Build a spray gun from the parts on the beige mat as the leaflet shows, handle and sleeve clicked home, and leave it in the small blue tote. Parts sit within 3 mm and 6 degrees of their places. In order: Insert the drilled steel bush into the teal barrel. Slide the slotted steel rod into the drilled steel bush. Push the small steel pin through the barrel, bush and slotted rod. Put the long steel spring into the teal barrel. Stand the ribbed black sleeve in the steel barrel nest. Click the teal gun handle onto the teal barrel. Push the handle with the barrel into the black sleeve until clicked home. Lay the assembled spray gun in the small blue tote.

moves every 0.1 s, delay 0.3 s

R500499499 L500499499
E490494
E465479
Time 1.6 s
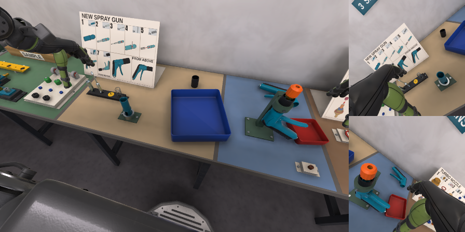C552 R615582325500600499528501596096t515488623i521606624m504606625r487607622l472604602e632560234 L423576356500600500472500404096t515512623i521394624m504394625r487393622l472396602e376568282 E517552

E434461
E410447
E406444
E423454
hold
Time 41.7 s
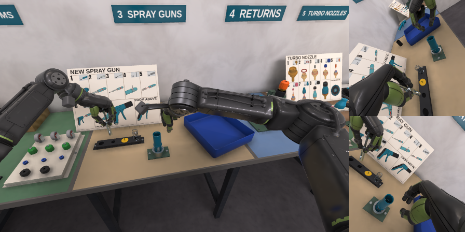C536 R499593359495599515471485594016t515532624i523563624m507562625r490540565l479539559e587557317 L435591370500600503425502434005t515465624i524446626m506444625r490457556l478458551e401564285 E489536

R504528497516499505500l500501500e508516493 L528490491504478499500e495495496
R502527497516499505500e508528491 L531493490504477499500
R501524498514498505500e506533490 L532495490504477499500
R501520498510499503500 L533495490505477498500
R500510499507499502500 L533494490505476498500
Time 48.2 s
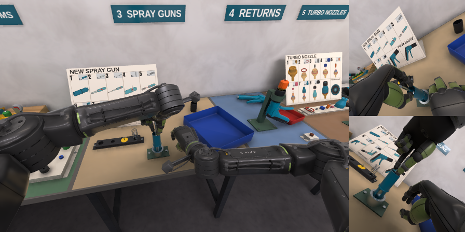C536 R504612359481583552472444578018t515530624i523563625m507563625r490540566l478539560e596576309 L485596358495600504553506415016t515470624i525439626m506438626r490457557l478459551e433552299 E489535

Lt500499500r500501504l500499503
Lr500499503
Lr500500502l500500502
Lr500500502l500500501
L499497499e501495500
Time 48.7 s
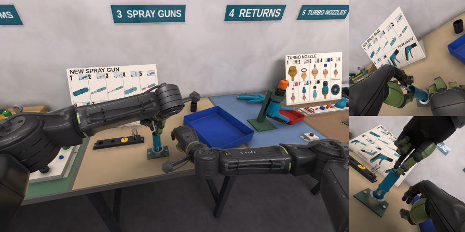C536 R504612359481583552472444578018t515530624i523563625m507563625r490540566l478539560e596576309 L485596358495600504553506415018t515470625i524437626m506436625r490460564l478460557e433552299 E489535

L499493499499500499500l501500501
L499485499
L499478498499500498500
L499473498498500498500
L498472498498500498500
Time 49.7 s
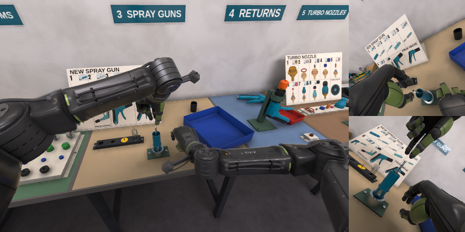C536 R504612359481583552472444578018t515530624i523563625m507563625r490540566l478539560e596576309 L485581358500600500553500415017t515469625i524437626m506436625r490460566l479460559e433544299 E489535

L499499498
hold
hold
hold
Li500499500
Lt500505501i500493501m500504497
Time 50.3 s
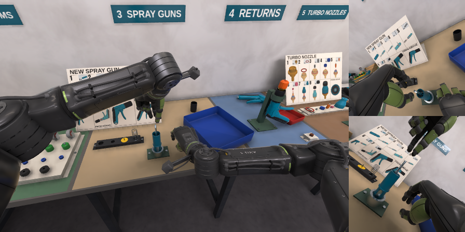C536 R504612359481583552472444578018t515530624i523563625m507563625r490540566l478539560e596576309 L485580358500600500553500415017t515469625i524437626m506436625r490460566l479460559e433544298 E489535

Lt500518502i498480502m499515485
Lt500532501i496468501m499518469
Lt500536498i492466497m500514459
Lt500526496m501505467
Lm501500483
Lm500500493
Li499498499
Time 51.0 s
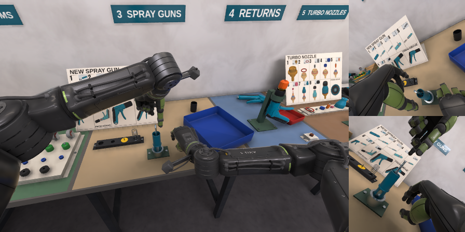C536 R504612359481583552472444578018t515530624i523563625m507563625r490540566l478539560e596576309 L485580358500600500553500415060t515504625i518400626m506457586r490460566l479460559e433544298 E489535

Lt500495501i499505501
L499499499500501500500t500489501i499512501
L499500499500502500500t500485501i500511500
L499501500500504500500t500487500i500507499
L499502500500505500500t500488500i500508499
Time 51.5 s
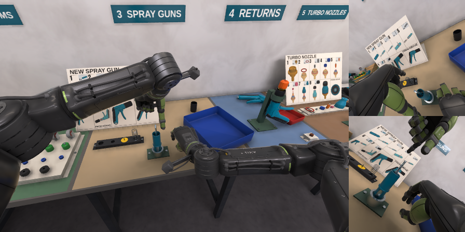C536 R504612359481583552472444578018t515530624i523563625m507563625r490540566l478539560e596576309 L485580358500600500553500415065t515509624i515401626m506457575r490460566l479460559e433544298 E489535

L499503499500506500500t500487500i500512500
L499503499500506500500t500487500i500512500
L499503499500506500500t500489500i500512500
L499503500500506500500t500491500i500512500
L499503500500506500500t500492500i500512500
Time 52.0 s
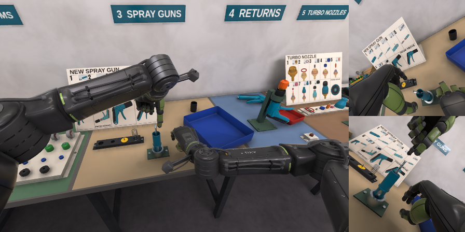C536 R504612359481583552472444578018t515530624i523563625m507563625r490540566l478539560e596576309 L485582358500600500545500411035t515488624i515418625m506457575r490460566l479460559e431545298 E489535

L499503499500506500500t500491500i500505500e493500498
L499502499t500497500i500505500
L499500499500502500500t500496500
Lt500498499i500504499
L499499499t501492498i501509498m500500498r500500498l500500499
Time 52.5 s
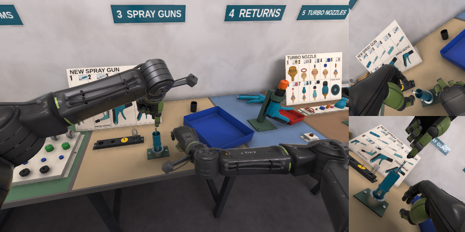C536 R504612359481583552472444578018t515530624i523563625m507563625r490540566l478539560e596576309 L485584359499600500535500406013t515474625i515433626m506457574r490460566l479460559e428546298 E489535

Lt500498499i500503499m500499500r500501500l500501500
Lt501494499i501507499m500500498r500500498l500500499
L499500499t500490497i501510497m500500497r500500497l500500497
L499502499t501488497i502511496l501500497
L499505498t499506502i499492502m500500502r500500502l500500502
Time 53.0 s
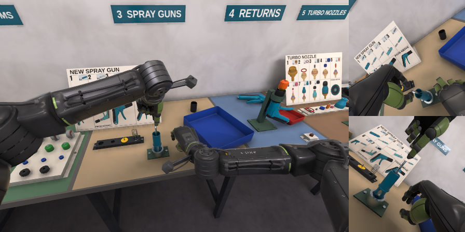C536 R504612359481583552472444578018t515530624i523563625m507563625r490540566l478539560e596576309 L485584359499600500534500406005t516468623i516440624m506456573r490460566l479461559e428546298 E489535

L499509498m500500502r500500502l500501502
L499512498m500500502r500500502l500500502
L499510498m500500501r500500501l500500501
L499507498
Lm500500501
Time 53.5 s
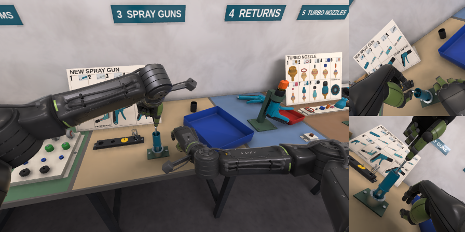C536 R504612359481583552472444578018t515530624i523563625m507563625r490540566l478539560e596576309 L484588359499600499534500406005t515468624i516439625m506456573r490460565l478461559e427548298 E489535

L500500499
hold
hold
Lt500494500i500505500
hold
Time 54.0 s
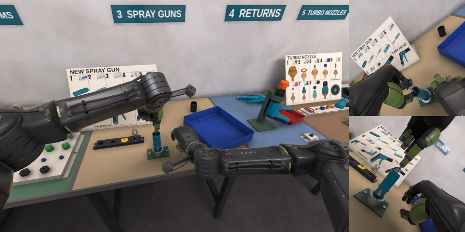C536 R504612359481583552472444578018t515530624i523563625m507563625r490540566l478539560e596576309 L485591358499600499534500406008t515470624i516437625m506456574r490460566l478461559e427550298 E489535

Li500505500
Lt500495500i501505500
Lt500495500i501505500
Lt500495500i501506500
Lt500498499i500503499
Lt501495498i501507497m500500497r500499498l501500498
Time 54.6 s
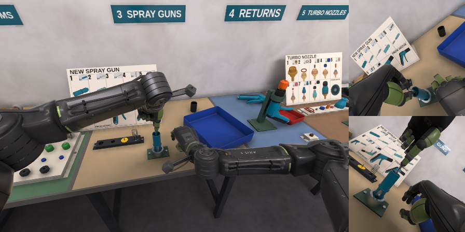C536 R504612359481583552472444578018t515530624i523563625m507563625r490540566l478539560e596576309 L485591358499600499534500406000t515463625i516443626m506456574r490460566l478461559e427550298 E489535

Li501506497r500500497
Lt501489497i501506498m500500497r500500497l501500497
Lm500500497r500500497
Lm500500497r500500497l500500498
Lt501490498i500504499m500500497l500499498
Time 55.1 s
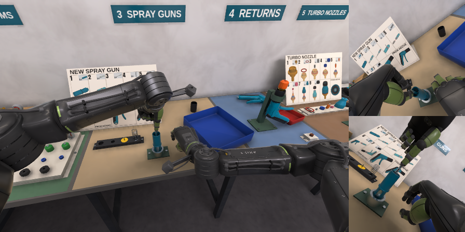C536 R504612359481583552472444578018t515530624i523563625m507563625r490540566l478539560e596576309 L485591358499600500534500406000t515465625i517448626m506456572r490460564l479461558e427549298 E489535

Li500503499r500499498
hold
hold
hold
L499500499503501500500
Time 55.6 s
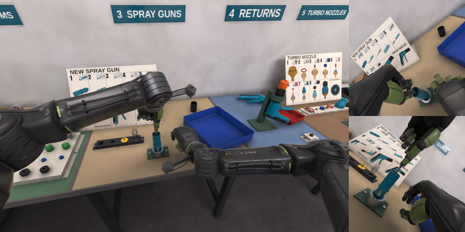C536 R504612359481583552472444578018t515530624i523563625m507563625r490540566l478539560e596576309 L485591358499600500534500406000t515463625i516447626m506456568r490459560l479460554e427549298 E489535

L499499499508501502500
L498499499512500503500
L498500499513500504500
L499500499509510505500
L499500500503528507500
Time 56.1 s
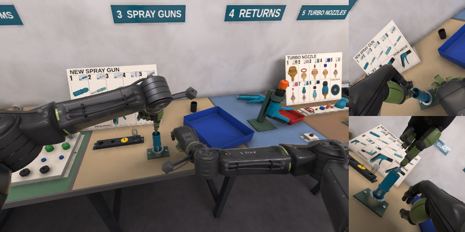C536 R504612359481583552472444578018t515530624i523563625m507563625r490540566l478539560e596576309 L484591359497599510533510406000t514463625i516447626m506456568r490459560l479460554e425550297 E489535

L499499500499530506500
L498499499500500499500i501505498m500500501r500500501
L500498498502469493500t500495499i500501500m500500503r500500502l500500502
L502499498503455491500t500496499m500500504r500501504l500501503
L501499498504455491500m500500504l500501504
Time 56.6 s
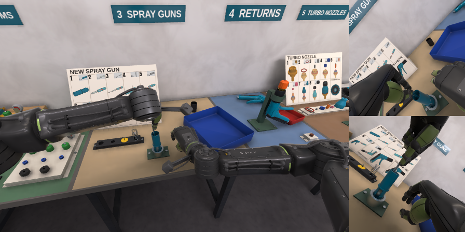C536 R503612359481583552472444578018t515530624i523563625m507563625r490540566l478539560e596576309 L484591359494598518510518402000t515460625i517450625m506456568r490459560l479460554e419551295 E489535

L500500498502483497500t501491498i501506498m500500501l500500501
L499499499499520504500i501507498m500500498r499499498l500499499
L497499500497540508500i501506498m500500497r500500497l501499498
L497499500497545509500t501494498i500503499r500499498
L499499499499529506500t501493498i501505498m501500500
